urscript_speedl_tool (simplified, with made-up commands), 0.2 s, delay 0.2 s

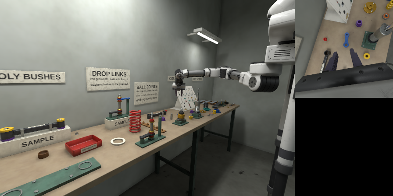R 303 162 1295, 17 86 49, 95 0 -32, 38. Base. Camera 1119, 0 15 99, 100 -2 0

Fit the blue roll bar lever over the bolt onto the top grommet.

speedl(in_tool([0.050, 0.005, 0.229, -0.19, -0.04, 0.40]), a=5)
rq_move(167)
set_base([0.000, 0.000, 0.00])
